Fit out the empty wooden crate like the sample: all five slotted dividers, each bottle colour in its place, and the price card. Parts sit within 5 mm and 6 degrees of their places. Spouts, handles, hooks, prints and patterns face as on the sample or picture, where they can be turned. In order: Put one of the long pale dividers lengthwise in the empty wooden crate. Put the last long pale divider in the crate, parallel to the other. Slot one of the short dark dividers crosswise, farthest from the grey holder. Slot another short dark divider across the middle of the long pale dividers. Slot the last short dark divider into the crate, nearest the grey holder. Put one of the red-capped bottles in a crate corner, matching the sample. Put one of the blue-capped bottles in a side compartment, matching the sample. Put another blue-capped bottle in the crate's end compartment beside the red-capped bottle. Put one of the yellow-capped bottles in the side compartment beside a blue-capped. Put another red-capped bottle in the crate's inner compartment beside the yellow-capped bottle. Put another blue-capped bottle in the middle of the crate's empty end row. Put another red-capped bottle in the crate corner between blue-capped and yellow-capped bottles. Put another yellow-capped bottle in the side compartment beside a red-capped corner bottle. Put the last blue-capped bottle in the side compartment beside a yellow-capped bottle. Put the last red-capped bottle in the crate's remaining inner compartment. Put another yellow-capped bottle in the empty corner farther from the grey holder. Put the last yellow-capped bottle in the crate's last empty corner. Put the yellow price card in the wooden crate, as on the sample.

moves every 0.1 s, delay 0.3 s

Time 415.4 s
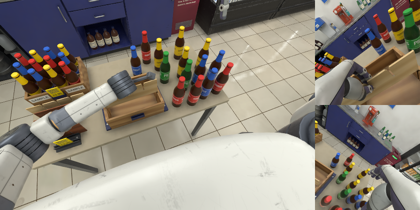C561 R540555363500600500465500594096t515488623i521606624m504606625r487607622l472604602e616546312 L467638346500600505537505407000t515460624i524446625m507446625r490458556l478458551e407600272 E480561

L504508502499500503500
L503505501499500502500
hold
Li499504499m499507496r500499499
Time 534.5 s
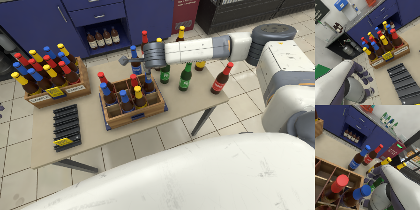C561 R490627363497600501486498599038t515520624i524573625m506573625r490540562l478540556e578567334 L368607303500600500551500414013t515467625i524439626m507439626r490460566l479461559e363554200 E480561

R552496508500501500500r500500502
R554501508499501499500
R553502508l501499501
R552501508
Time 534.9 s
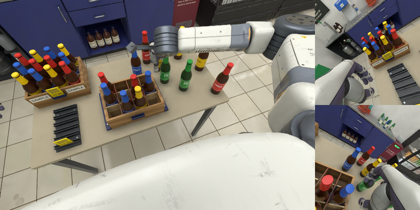C561 R503616366497600501486498599040t515519624i524574625m506575625r490540565l478540558e594560329 L368607303500600500551500414013t515467625i524439626m507439626r490460566l479461559e363554200 E480561

R551501507500501499500
R552501507e533487469
R552502508
R553502508500501500500
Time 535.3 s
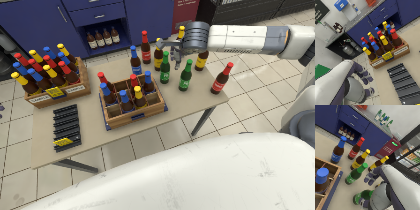C561 R526616369498600501487499599040t515519624i524574625m506575625r490540566l479539560e611557316 L368607303500600500551500414013t515467625i524439626m507439626r490460566l479461559e363554199 E480561

R552502508
R553501508500501499500
R552501507
R552502507
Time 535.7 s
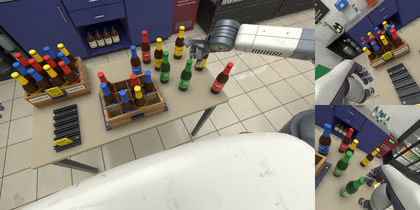C561 R548617372498600501488499599040t515519624i524574625m506575625r490540566l479539560e623552302 L368607303500600500551500414013t515467625i524439626m507439626r490460566l479461559e363554199 E480561

R552504508
R550506508499501499500
R544509507
R535509506
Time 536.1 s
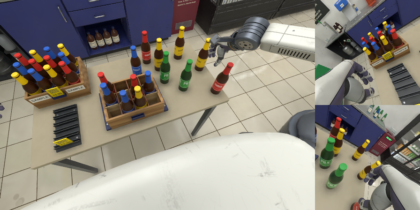C561 R570618375499600500489499599040t515519624i524574625m506575625r490540566l479539560e629549290 L368607303500600500551500414013t515467625i524439626m507439626r490460566l479461559e363554200 E480561

R524508503
R514505502
R506502501
hold
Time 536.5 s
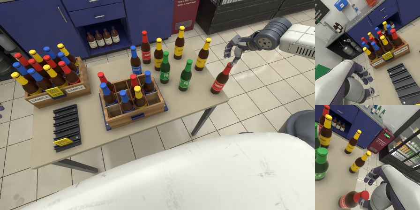C561 R587621378500600499490501599040t515519624i524574625m506575625r490540566l479539560e631548286 L368607303500600500551500414013t515467625i524439626m507439626r490460566l479461559e363554199 E480561

R500500500
hold
hold
hold
R499501500
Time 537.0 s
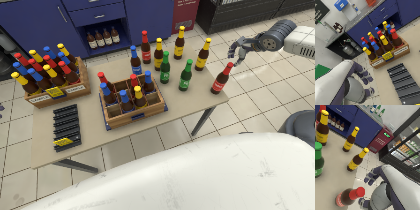C561 R590622378500600500490500599040t515519624i524574625m506575625r490540566l479539560e631548285 L368607303500600500551500414013t515467625i524439626m507439626r490460566l479461559e363554200 E480561

hold
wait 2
R500508501t500502500i500499500m500499500
R500516501t500508500i500497500m500497500r500500498l500501498
R500522500t500504500i500496500m500496500r499500500l500501500
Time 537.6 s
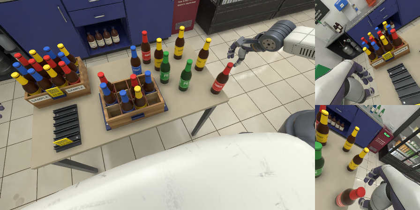C561 R590622378500600500490500599040t515519624i524574625m506575625r490540566l479539560e631548286 L368607303500600500551500414013t515467625i524439626m507439626r490460566l479461559e363554200 E480561

R500522500t500503500i500496500m500496500r500500501
R500518500t500503500i500496500m500496500r500500501l500500501
R500513500i500496500m500496500
R500507500i500496500m500496500
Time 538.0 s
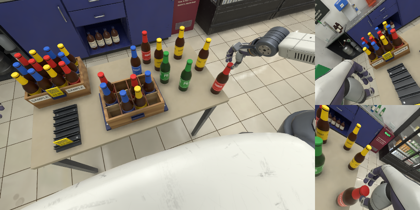C561 R589629378500600499490501599032t515524624i524571625m506572625r490540565l479539559e630549287 L368607303500600500551500414013t515467625i524439626m507439626r490460566l479461559e363554200 E480561

R500503500t500498500i500496500m500496500
Ri500496500m500496500
R500501500i500496500m500496500
Ri500501500m500496500
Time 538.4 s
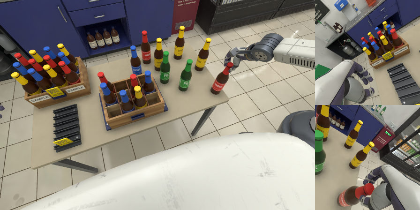C561 R590634378500600500490500599026t515526624i524566625m506567625r490540566l479539560e630550289 L368607303500600500551500414013t515467625i524439626m507439626r490460566l479461559e363554200 E480561

R500501500t500506499i499498499m500498499
Rt501517496i499493498m500495497r500500497l500500498
Rt502525493i498488497m499491496l501500497
R500499500t501518495i499491497m499492496r500500497
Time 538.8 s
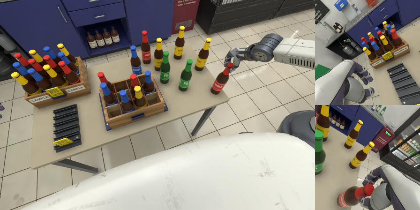C561 R589634378500600500490500599025t515523624i524564625m506563625r490540566l479539560e630550289 L368607303500600500551500414013t515467625i524439626m507439626r490460566l479461559e363554199 E480561

R500494500500499500500i498490497m500490497r500500497l501501497
R500486500500498500500t502517495r500500497
R498471500501495500500t502519495i498490497r500500497l500500498
R495458498501491500500t502522493i499488496m499489495r500500497l500500498
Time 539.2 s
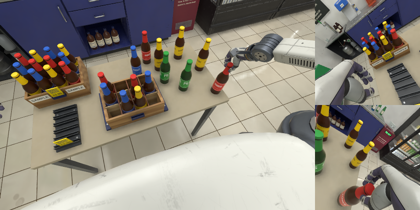C561 R590634378500600499489501599021t515527624i524563625m506563624r490540562l479540556e630550289 L368607303500600500551500414013t515467625i524439626m507439626r490460566l479461559e363554199 E480561

R486450495500488500500t502525491i498487495m499488494l500500498
R477451492500487500500t502526491i498486495m499487494r500501497l500501498
R465460489500487500500l500501498
R458472486500487500500
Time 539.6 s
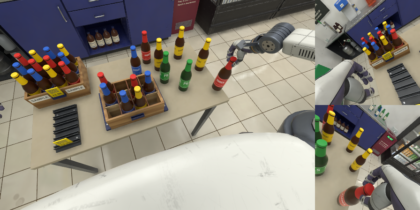C561 R588622378500600500481500598021t516527624i524563625m506563625r490540559l479540554e631548286 L368607303500600500551500414013t515467625i524439626m507439626r490460566l479461559e363554199 E480561

R452482485500488500500r499501499l500501499
R450489484499489501500
R448492483499489501500
R449493482500489500500r500502499
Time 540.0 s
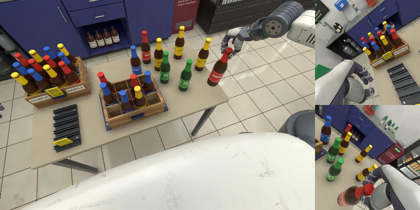C561 R573607373501600500462500593021t516527624i524563625m506563625r490541557l478541552e631547284 L368607303500600500551500414013t515467625i524439626m507439626r490460566l479461559e363554199 E480561

R449493482500489500500
R450492483500490500500e487503525 Le499500500
R449492483500489501500e484501528
R449491484500489501500
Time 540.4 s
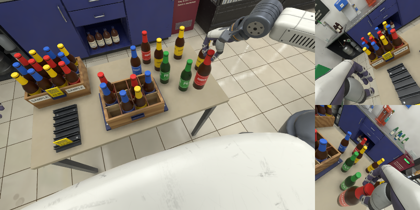C561 R549604365501600500446500584021t516527624i524563625m506563625r490543556l478542551e627549294 L368607303500600500551500414013t515467625i524439626m507439626r490460566l479461559e363554199 E480561

R450493483499489500500
R450493483500490500500
R449492482500490501500
R450492483500489501500
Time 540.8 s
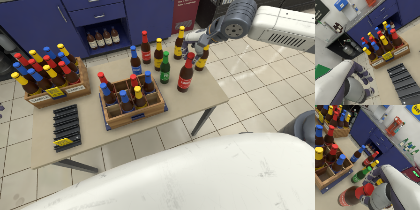C561 R530602359500600500435500576021t516527624i524563625m506563625r490543556l478542551e622550303 L368607303500600500551500414013t515467625i524439626m507439626r490460566l479461559e363554199 E480561

R452492483500490500500e468499531
R455494485500491500500
R465500488500492500500
R474507491500492500500t501526491
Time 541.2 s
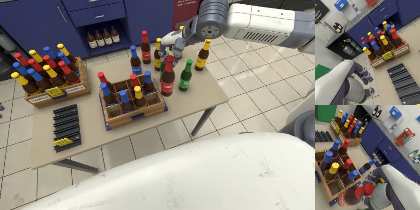C561 R509600352500600499424500565021t516527624i524563625m506563625r490543556l478542551e611553316 L368607303500600500551500414013t515467625i524439626m507439626r490460566l479461559e363554199 E480561

R487509495500494500500
R496508498500496501500
R500504499
hold
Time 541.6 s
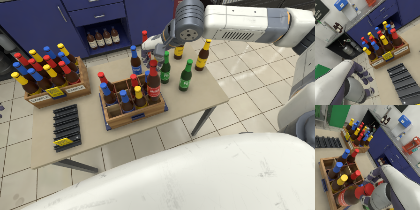C561 R496601347501600499417501556021t515527624i524563625m506563625r490543556l478542551e600553326 L368607303500600500551500414013t515467625i524439626m507439626r490460566l479461559e363554199 E480561

hold
hold
hold
R499504500501500499500
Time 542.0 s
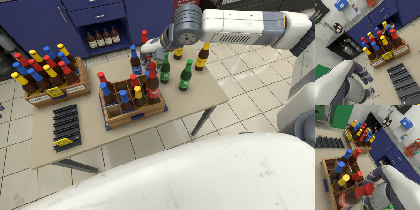C561 R495603347500600499416500554021t515527624i524563625m506563625r490543556l478542551e599555326 L368607303500600500551500414013t515467625i524439626m507439626r490460566l479461559e363554199 E480561

R499510500
R499516499501499499500
R499520499500498499500
R500528499500497500500
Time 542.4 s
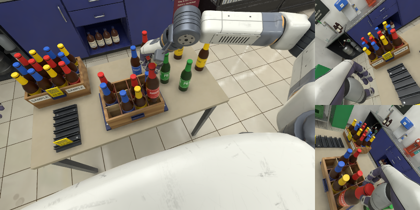C561 R495605347501600500416500554021t515527624i524563625m506563625r490543556l478542551e598555326 L368607303500600500551500414013t515467625i524439626m507439626r490460566l479461559e363554199 E480561

R501535499500497500500
R501538500500498500500e497513499
R500535500
R499527499
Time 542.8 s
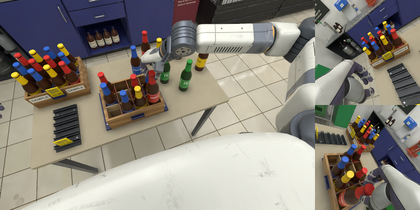C561 R495616347501600500414501551021t515527624i524563625m506563625r490543556l478542551e598559326 L368607303500600500551500414013t515467625i524439626m507439626r490460566l479461559e363554199 E480561

R500520499t500520494i498490497m500491496
R501510500t500507499i499497499m500497499
R502505499t500499500i500501500m500501500
Rt500497500i500503500m500503500
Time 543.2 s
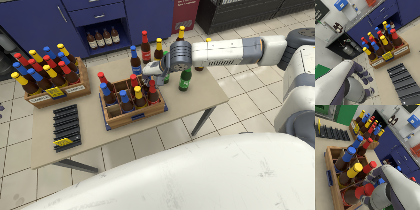C561 R495631347501600500414501550021t515527624i524563625m506563625r490543556l478542551e596566325 L368607303500600500551500414013t515467625i524439626m507439626r490460566l479461559e363554199 E480561

Rt500495500i500505500m500505500
Rt500495500i500507500m500508500r500498504l501498502
Rt500497500m501508500r500499503l500499502
R500500500r500498507l501498505
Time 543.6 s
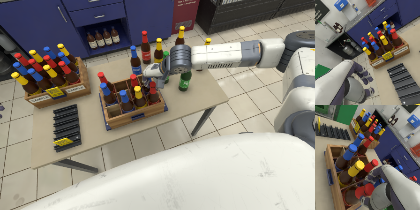C561 R495632347501600500414501550026t515524624i524566625m506565625r490543556l478542551e596567325 L368607303500600500551500414013t515467625i524439626m507439626r490460566l479461559e363554200 E480561

R500499500i500502500m500501500r500500504l500499504
R500491500i500501500m500499500r500499503
R500481501t500498500i500503500m500501500r500500502l500500502
R503468504r500500502
